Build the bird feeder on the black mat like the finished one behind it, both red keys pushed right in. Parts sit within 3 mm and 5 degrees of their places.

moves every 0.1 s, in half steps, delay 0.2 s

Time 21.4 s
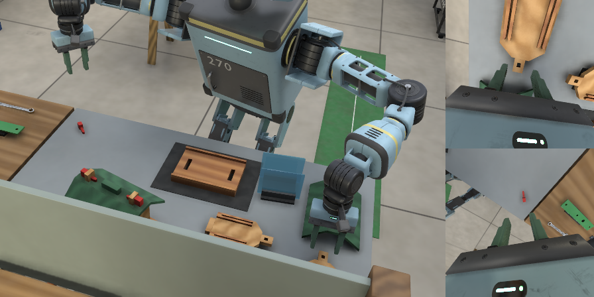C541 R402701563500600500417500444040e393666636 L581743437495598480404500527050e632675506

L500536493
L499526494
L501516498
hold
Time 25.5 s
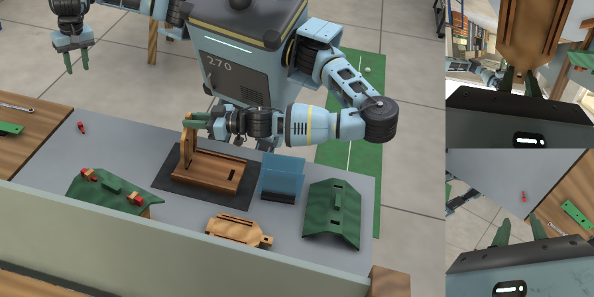C541 R402701563500600500417500444040e393666636 L487708519406521527472500404024e613682495

hold
hold
L502502501500498500500
L502506501501498503500
L502510501
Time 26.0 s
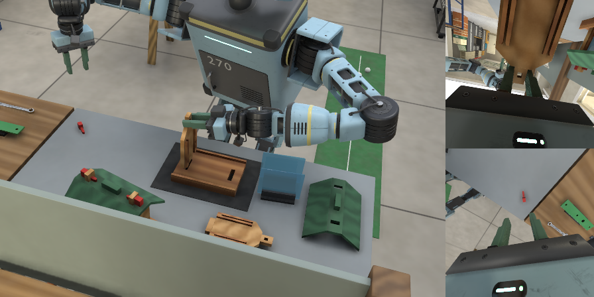C541 R402701563500600500417500444040e393666636 L486708519406521527472500404024e613682495

L503512499
L500510500
L500510500
L500510500
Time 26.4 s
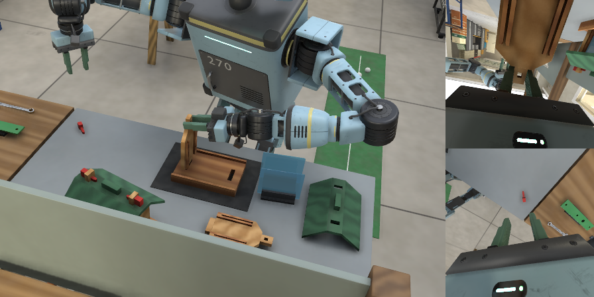C541 R402701563500600500417500444040e393666636 L487710519406520526473500404024e614684495

L500512500
L500512500
L500510500
L502510501
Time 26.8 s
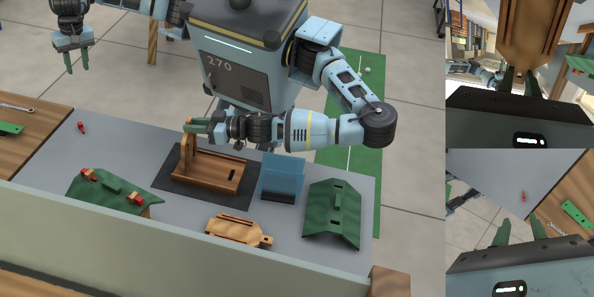C541 R402701563500600500417500444040e393666636 L487713519406520526473500404024e614686495

L501510503
L499508502
hold
L500502500
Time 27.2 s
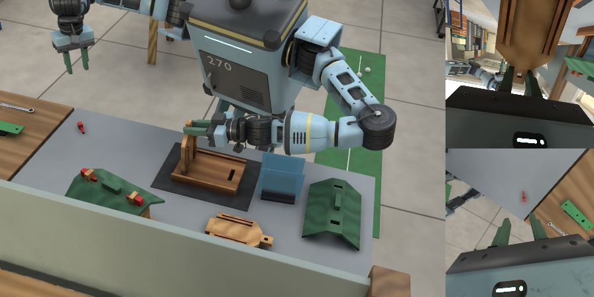C541 R402701563500600500417500444040e393666636 L487715520406520526473499404024e614688495

hold
hold
L500502500500500500526
hold
hold
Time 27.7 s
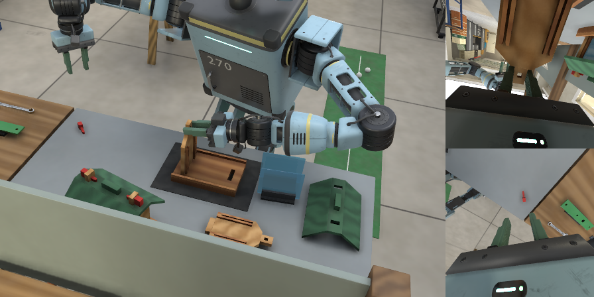C541 R402701563500600500417500444040e393666636 L487715520406520526473499404024e614689495

hold
hold
hold
L509498496
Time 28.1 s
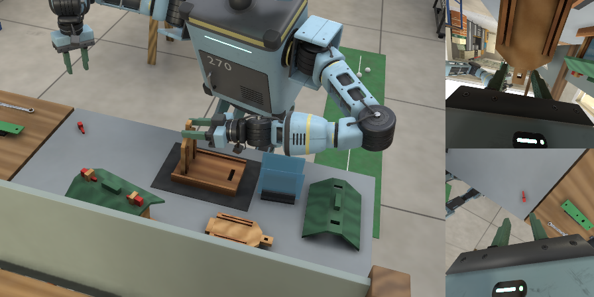C541 R402701563500600500417500444040e393666636 L487715520406520526473499404050e614689495

L532492490501502498500
L551488483496512491500
L559488471491532478500
L556492464487548468500
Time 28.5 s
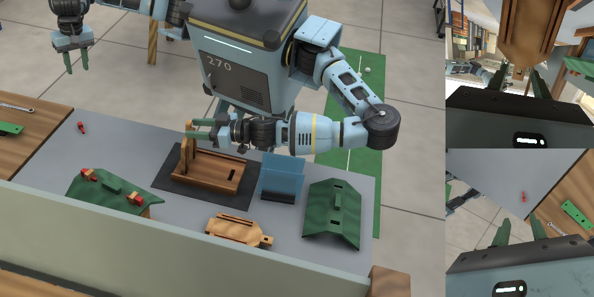C541 R402701563500600500417500444040e393666636 L491715518406521528471500404050e617689497

L551504461480556464500
L547516459474560462500
L549524455470562465500
L551528452465564469500
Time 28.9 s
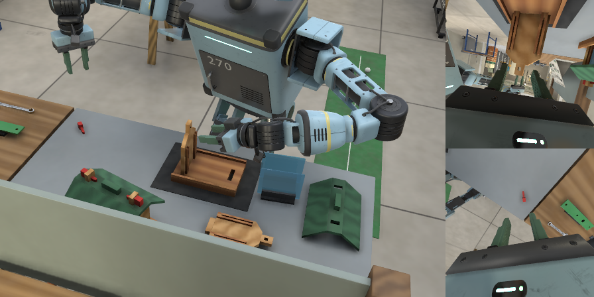C541 R402701563500600500417500444040e393666636 L503714511429546553440499420050e619682497

L551530449460564473500
L547530447458564476500
L547530444455564481500e443468490
L546528442454566487500e460468496
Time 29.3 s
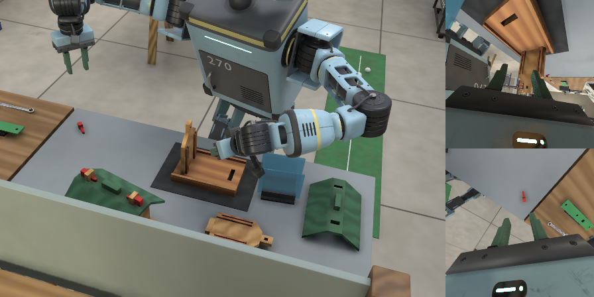C541 R402701563500600500417500444040e393666636 L514720500470574560410499457050e605676492

L544528441452564494500
L541526438453564499500
L539526437455564505500
L537526438455564512500
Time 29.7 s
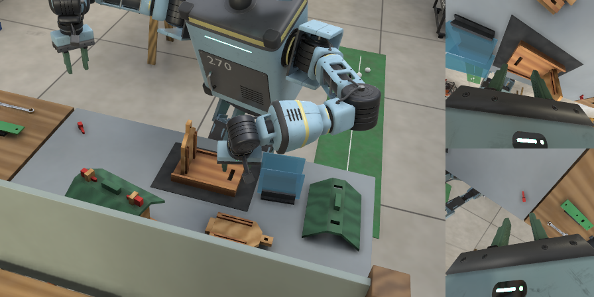C541 R402701563500600500417500444040e393666636 L524726488500593537400499503050e597670491

L534524439456562517500
L530522441458562521500
L526522443462562526500e576516522
L523522444466562531500e583522529
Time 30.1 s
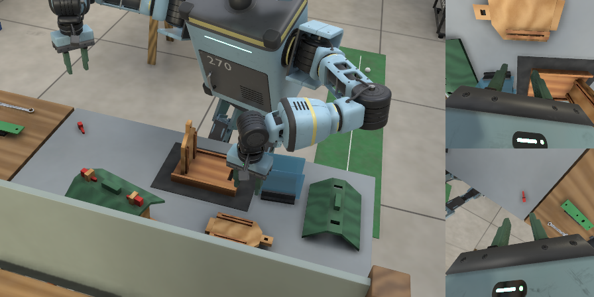C541 R402701563500600500417500444040e393666636 L532732474501600503413499549050e604670493

L522520446470564536500e586530535
L522518450474562538500
L521518459481554538500
L517514466488550535500
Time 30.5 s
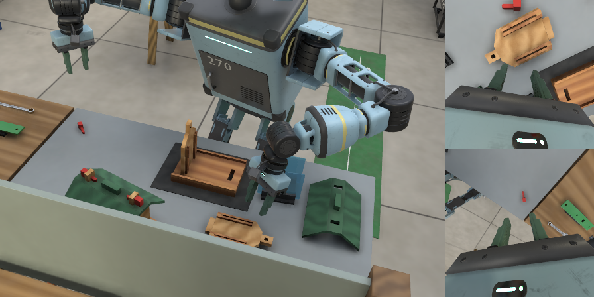C541 R402701563500600500417500444040e393666636 L537736463477596484441499581050e621675499

L515514469491546532500
L514512471493544533500
L515510472494544532500e509532508
L517510473497544531500e496544500
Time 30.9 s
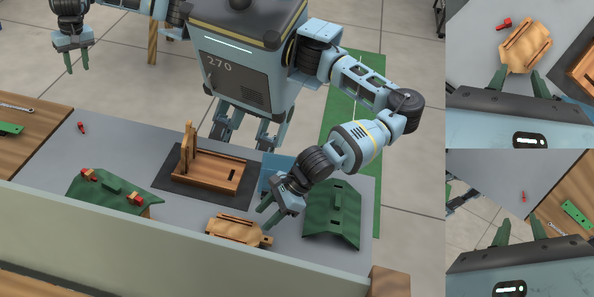C541 R402701563500600500417500444040e393666636 L541739454444582489480499598050e632682505

L518510476501544532500e479548489
L517508477503542533500e467548481
L512504481504534528500
L509506489504524519500
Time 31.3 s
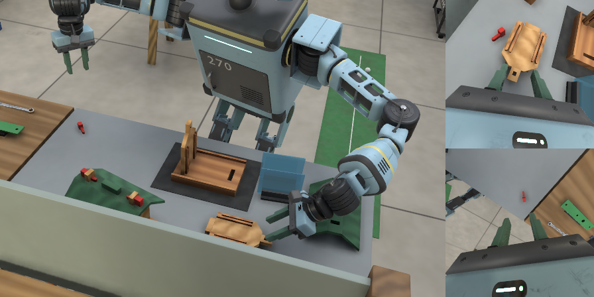C541 R402701563500600500417500444040e393666636 L545741449428569507508499600050e632690505

L504500493501512510500
hold
hold
L499500502
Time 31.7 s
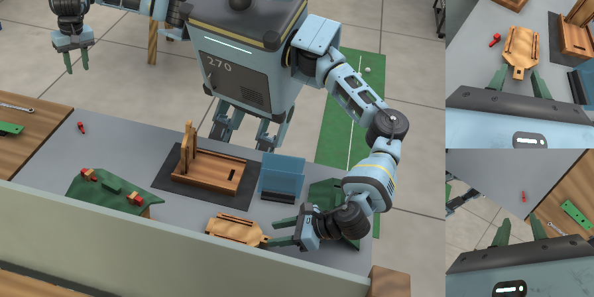C541 R402701563500600500417500444040e393666636 L547742446421557522527500596050e625696502

L499504502
L493514503
L490526505
L486534508497500501500
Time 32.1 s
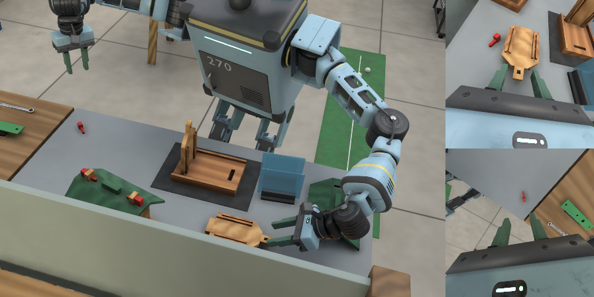C541 R402701563500600500417500444040e393666636 L547743446421557522526500596050e625696502

L485536505
L488530504
L492522502
L494512501
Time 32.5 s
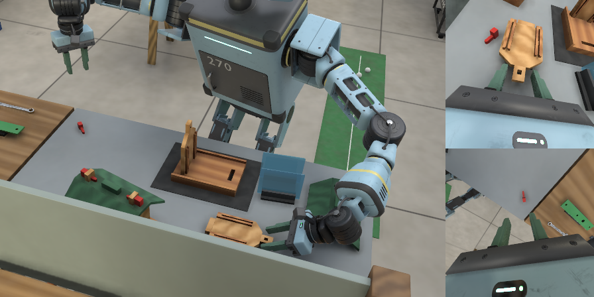C541 R402701563500600500417500444040e393666636 L544750447421557521527501596050e624699502

hold
hold
L500500500500500500460
L500500500500500500460
L500500500500500500460
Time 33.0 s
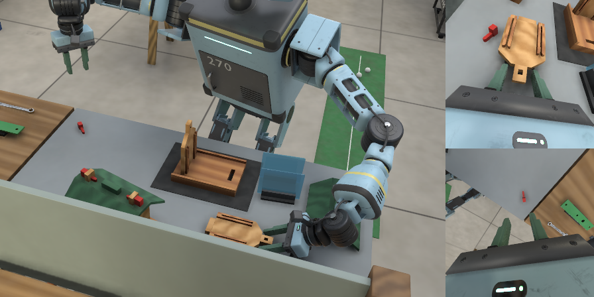C541 R402701563500600500417500444040e393666636 L543752448421557521526501596050e622700501

L500500500500500500468
hold
hold
hold
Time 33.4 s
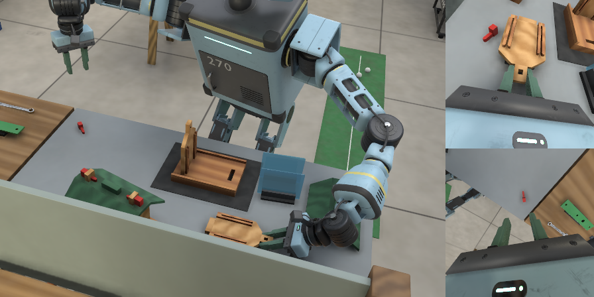C541 R402701563500600500417500444040e393666636 L543752448421557521526501596024e622700501

L501484503
L501462506499500494500
L505438518496500483500
L511420535492502471500
L510412551489502458500
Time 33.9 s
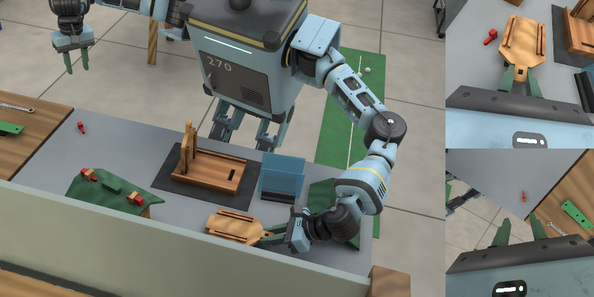C541 R402701563500600500417500444040e393666636 L543747449423560521526501596024e624698502

L504410564485502448500
L497414572486502444500
L489416574484500443500
L481422575482500442500e448446470
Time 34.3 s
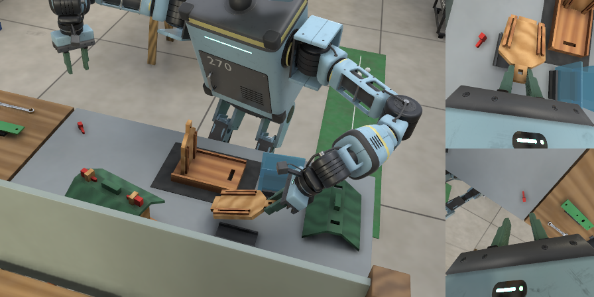C541 R402701563500600500417500444040e393666636 L545728461448584514528501596024e631686504

L473426580483500440500
L466434585483500440500
L458446589483500440500e378426461
Re500502500 L451456592484502438500e359396480
